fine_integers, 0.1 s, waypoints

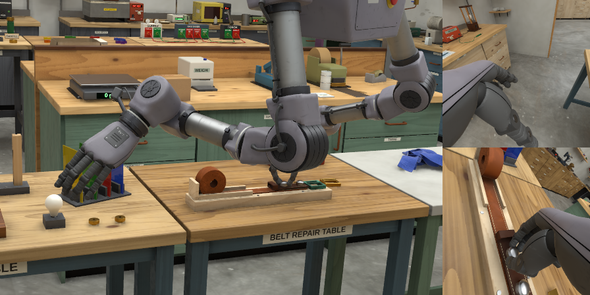R 330 -402 57, 0 -1 -100, 96 28 0, 16, tips 15 30 124, 22 62 125, 5 62 125, -12 42 56, -28 40 51. L 328 412 248, 48 9 -87, 17 -99 0, 96, tips 15 12 123, 26 -105 124, 5 -106 125, -16 -106 122, -40 -102 103. Base. Camera -661 1327 682, 56 -79 -26, -80 -59 6
33036,-40244,5721,18836,25061,-105,1620,1535,3048,12403,2176,6180,12544,500,6157,12517,-1172,4228,5598,-2763,3960,5085,32834,41241,24769,-29862,-2587,-7756,9600,1501,1197,12309,2592,-10543,12444,500,-10619,12530,-1612,-10640,12166,-3973,-10204,10318,0,0,0

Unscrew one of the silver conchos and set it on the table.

32969,-40318,5703,10191,29729,-36,145,1551,4095,12138,2083,5488,12358,500,5690,12358,-1148,4142,5660,-2719,3878,5153,32816,41218,24757,-29857,-2591,-7753,9600,1500,1195,12310,2592,-10540,12445,500,-10616,12531,-1612,-10639,12166,-3972,-10202,10318,-6,-28,-2
